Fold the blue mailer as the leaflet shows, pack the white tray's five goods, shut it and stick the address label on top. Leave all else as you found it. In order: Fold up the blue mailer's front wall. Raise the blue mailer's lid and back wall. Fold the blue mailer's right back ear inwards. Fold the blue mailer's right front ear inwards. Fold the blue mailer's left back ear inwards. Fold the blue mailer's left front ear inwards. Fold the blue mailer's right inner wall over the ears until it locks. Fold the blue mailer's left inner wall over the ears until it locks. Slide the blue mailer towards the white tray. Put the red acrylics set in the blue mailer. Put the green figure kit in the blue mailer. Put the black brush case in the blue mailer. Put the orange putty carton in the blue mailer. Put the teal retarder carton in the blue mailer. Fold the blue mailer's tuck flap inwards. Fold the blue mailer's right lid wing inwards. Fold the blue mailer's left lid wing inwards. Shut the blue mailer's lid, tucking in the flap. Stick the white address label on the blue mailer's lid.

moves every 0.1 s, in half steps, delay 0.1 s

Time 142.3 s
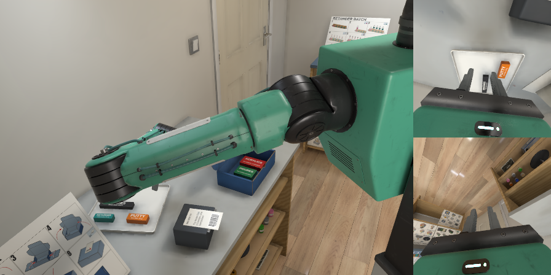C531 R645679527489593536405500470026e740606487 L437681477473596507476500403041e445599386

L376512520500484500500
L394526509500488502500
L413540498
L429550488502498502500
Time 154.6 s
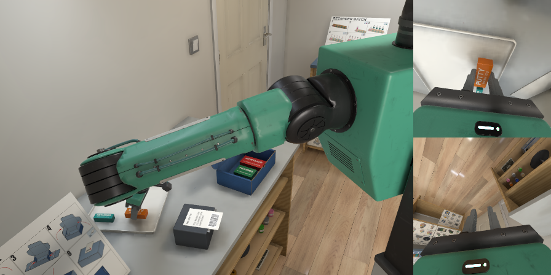C531 R645679527489593536405500470026e740607487 L425695458473596505483500401029e444591377

hold
hold
hold
hold
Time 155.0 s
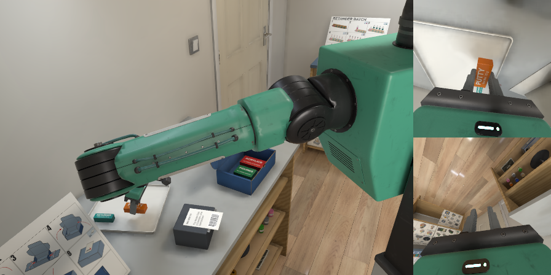C531 R645679527489593536405500470026e740607487 L424692458473596504483500401029e444590377

hold
L544462504500504500500
L590430509500508500500
L618432511500514500500
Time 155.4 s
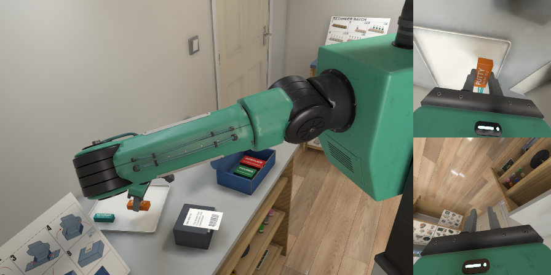C531 R645679527489593536405500470026e740607487 L433685460473596505480500402029e444585376

L630454513500520500500
L635476516500524500500
L637490516500526500500
L635498514500526500500e504560527
